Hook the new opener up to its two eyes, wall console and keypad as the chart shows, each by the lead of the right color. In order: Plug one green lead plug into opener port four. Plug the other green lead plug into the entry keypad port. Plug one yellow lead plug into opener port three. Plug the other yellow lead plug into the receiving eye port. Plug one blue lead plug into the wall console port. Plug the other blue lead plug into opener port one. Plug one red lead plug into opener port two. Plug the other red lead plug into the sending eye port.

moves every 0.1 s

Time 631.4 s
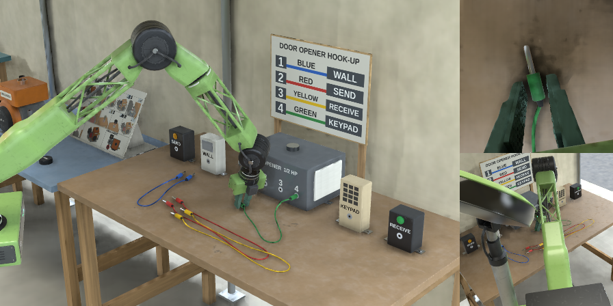C522 R503767800482593532587500549024e443619765

hold
hold
hold
hold
hold
hold
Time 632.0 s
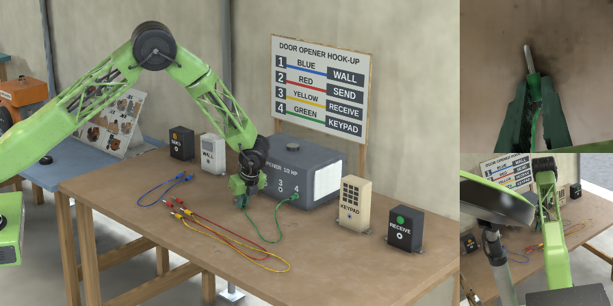C522 R503768800482593532587500549012e443620765

R500488500
R501475497500501500500
R502466484500508500500
R506469470500516500500
R512480457501523500500
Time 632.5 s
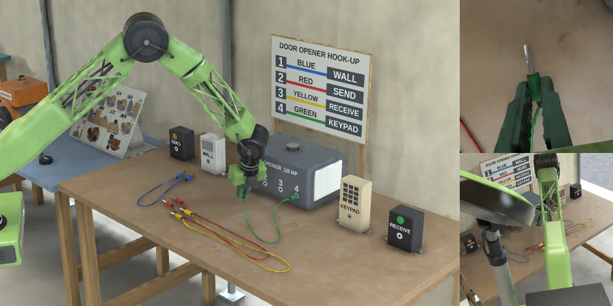C522 R505756794486593534592500539012e438611759

R520495451500527500500
R529504453500530501500
R536503460500531500500
R542503466500531500500
R545504471499530499500
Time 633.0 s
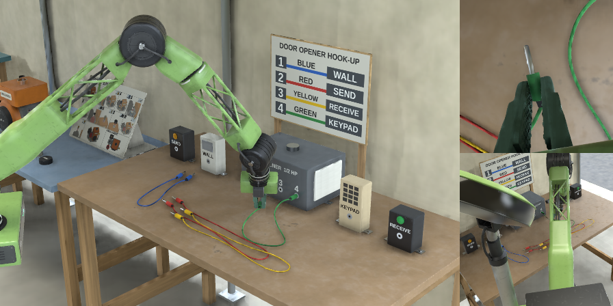C522 R521755771505593538599501485012e440612744

R549504476499530499500
R553503481500530499500
R556504486500529499500
R556503492499525499500
R547502497499518499500
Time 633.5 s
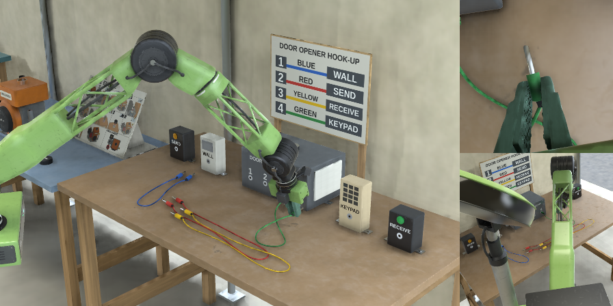C522 R549757762523593529578501437012e448622741

R535501500500511499500
R519500501500505499500
hold
hold
R500500500500500500500
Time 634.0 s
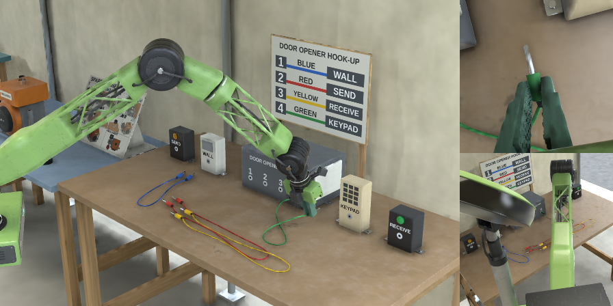C522 R559757762526593527571500430012e451627742

R501501499
R507501494
R515501487
R523501479
R529501475
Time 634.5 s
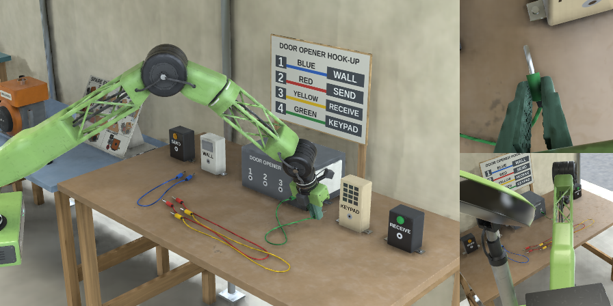C522 R565758757526593527571500430012e454632739

R530502476
R529503480
R523501487500501499500
R516500495
R508500500
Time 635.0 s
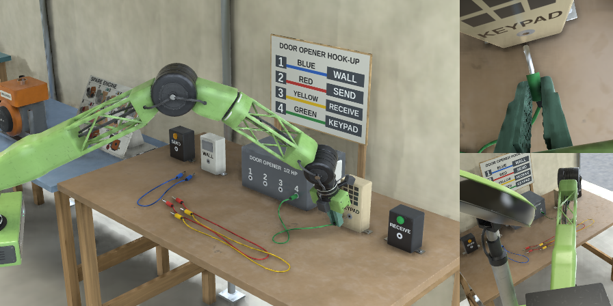C522 R578758748526593527571500429012e461643734

hold
hold
hold
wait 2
R501499501
R502499502
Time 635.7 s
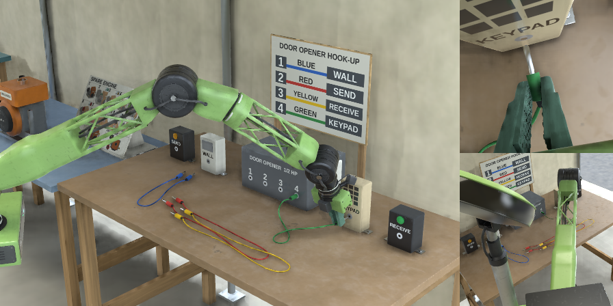C522 R579758749527593526571500429012e461644734

R503500504
R504501504
R505500504
R504500504
R504500504
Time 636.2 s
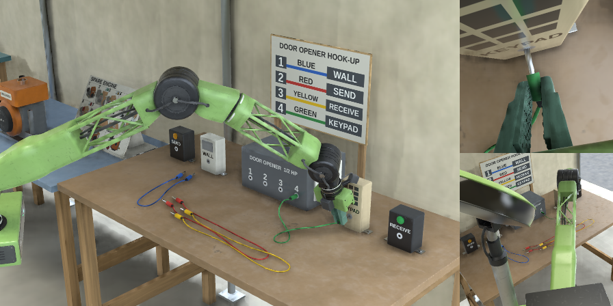C522 R581758751526593526571500429012e462646735

R504500504
R504500504
R504500504
R505500505
R506500505
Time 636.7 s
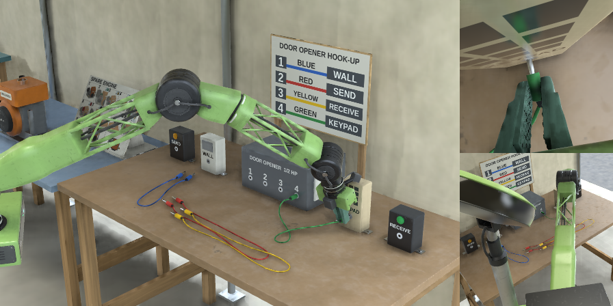C522 R583758753526593526570500429012e463648737

R505500504
R506501505
R507501506
R508501507
R506501506
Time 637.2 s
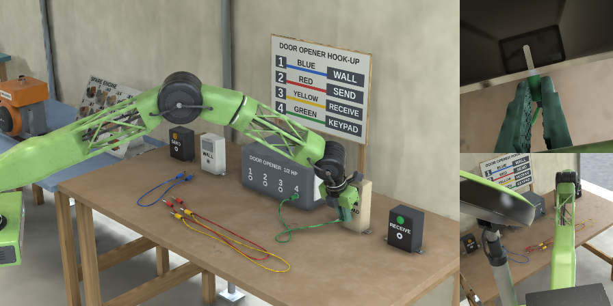C522 R585758754526593526571500429012e464650738

R506501506
hold
hold
R503501502
R501501501
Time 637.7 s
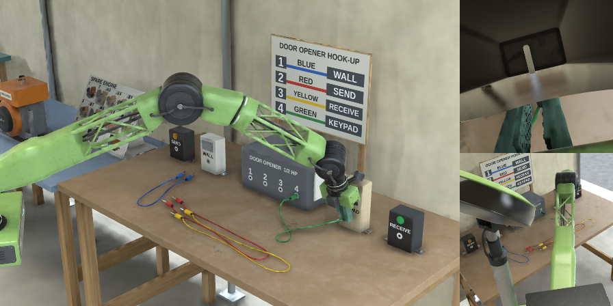C522 R586758755526593526571500429012e464651738

R500501500
R499501500
R499500500
hold
hold
R499500500500499500512
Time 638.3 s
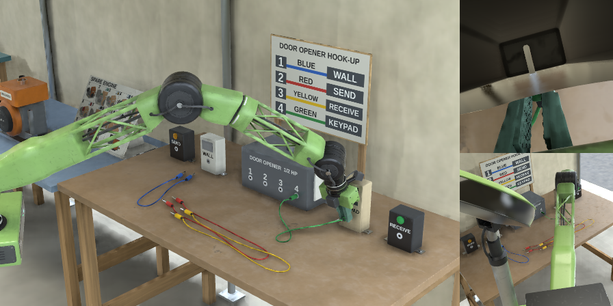C522 R586758755527593526570500429013e464650738

hold
hold
hold
R497496497
R492487493
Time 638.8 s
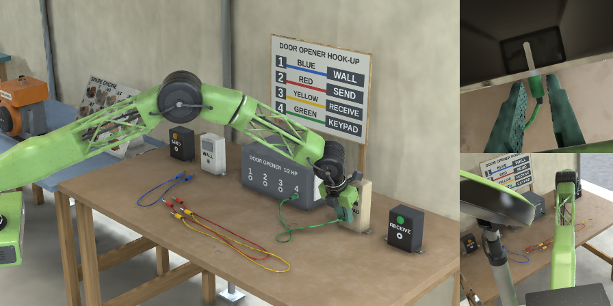C522 R584757754527593527571500430025e464649738

R480479489500497500500
R467478487500493500500
R454484491500488501500
R445491502500484501500
R441497512500481501500
